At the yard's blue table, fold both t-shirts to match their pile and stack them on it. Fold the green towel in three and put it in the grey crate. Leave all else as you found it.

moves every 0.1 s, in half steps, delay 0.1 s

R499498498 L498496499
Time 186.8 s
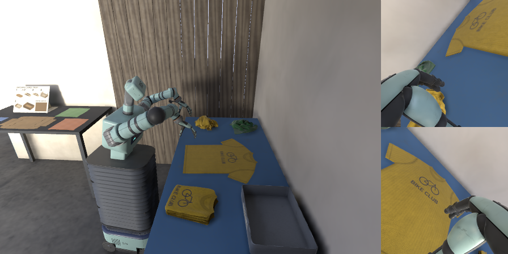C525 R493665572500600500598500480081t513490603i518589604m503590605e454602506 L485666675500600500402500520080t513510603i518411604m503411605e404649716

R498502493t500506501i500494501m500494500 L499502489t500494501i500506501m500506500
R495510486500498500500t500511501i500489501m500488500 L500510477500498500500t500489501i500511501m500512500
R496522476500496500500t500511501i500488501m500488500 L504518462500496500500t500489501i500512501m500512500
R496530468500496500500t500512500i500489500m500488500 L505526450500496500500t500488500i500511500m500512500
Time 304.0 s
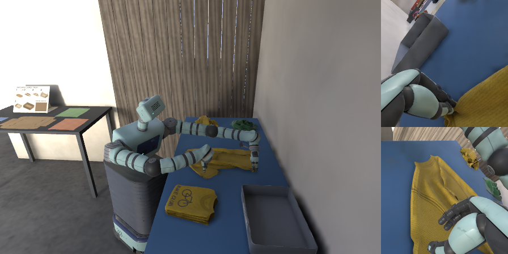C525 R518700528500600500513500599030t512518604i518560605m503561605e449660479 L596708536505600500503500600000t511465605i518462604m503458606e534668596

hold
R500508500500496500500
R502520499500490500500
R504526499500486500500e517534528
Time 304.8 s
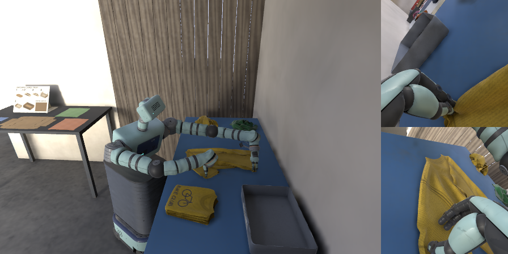C525 R520707528499600501501499600030t512518604i518560605m503561605e453666485 L596708536505600500503500600000t511465605i518462604m503458606e534668597

R496508499e504524509
R498504499501500498500
hold
R496502499500500500500
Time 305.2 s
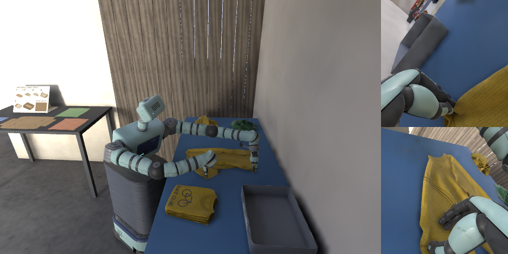C525 R520709528500600500499500600030t513518604i518560605m503561605e453669486 L596708536505600500503500600000t511465605i518462604m503458606e535669597

Rm501500500
hold
Rt500499500
Rt500502500i500497500m500498500
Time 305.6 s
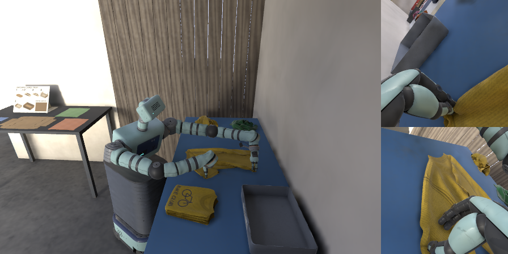C525 R520709528500600500499500600030t513518604i518560605m504561605e453669486 L596708536505600500503500600000t511465605i518462604m503458606e535669597

R498500501t500505500i500495500m500496500
hold
R495502503t500505500i500494500m500496500
R495502503t500505500i500494500m500496500
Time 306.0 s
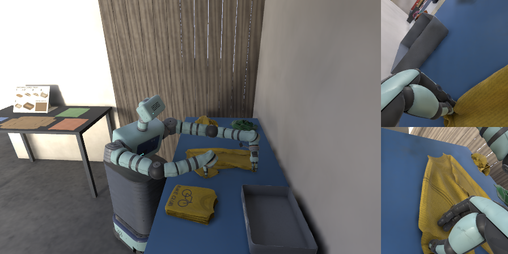C525 R520709528500600500499500600024t513521604i518557605m504558605e453669486 L596708536505600500503500600000t511465605i518462604m503458606e535669597

R497500503i500494500m500496500
R497502503t500504500i500494500m500496500
R497502503t500505500i500494500m500496500
Rt500505500i500494500m500496500
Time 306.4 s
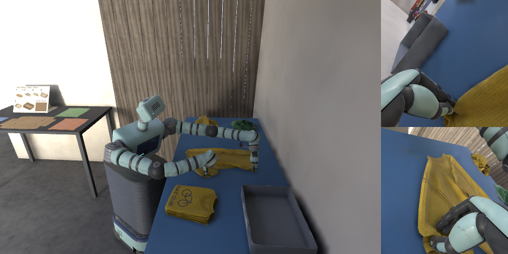C525 R520709529500600500499500600014t512525605i518550606m504553605e453669486 L596708536505600500503500600000t511465605i518462604m503458606e535669597

R495502503t500505500i500493500m500496501
Rt500505500i500493499m500496500
R498502501t500506500i500493498m500495500
Rt500506500i500494498m500495500
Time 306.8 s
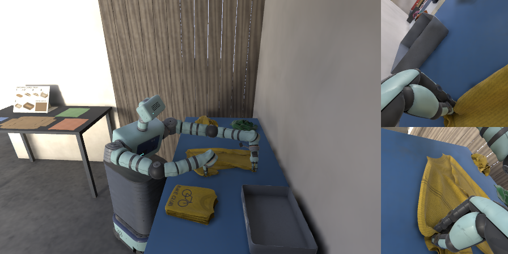C525 R520709530500600500499500600004t512529605i518544606m504549605e453670486 L596708536505600500503500600000t511465605i518462604m503458606e535669597

Rm500495500
Rt500502499m500495500
Rm500495500
Rm500494500
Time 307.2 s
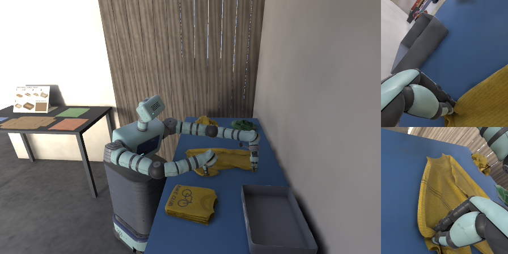C525 R520709530500600500499500600000t512530606i518542606m504543606e453669486 L596708536505600500503500600000t511465605i518462604m503458606e535669597

R496502499t502519494i499492496m500496497
Rt504532486i498484492m500493495
Rt506541477i497477487m501490492
hold
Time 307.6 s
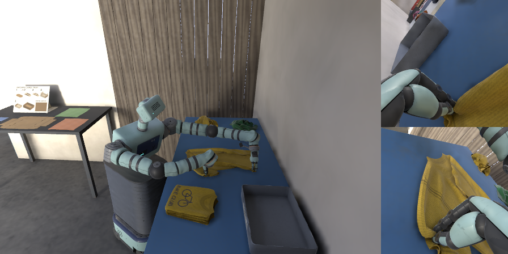C525 R520709530500600500499500600000t512531605i518542605m503541605e453669486 L596708536505600500503500600000t511465605i518462604m503458606e535669597

Ri497476486
R494494500500502500500t506538477i497476486
R490486499500504500500
R484480498500506500500
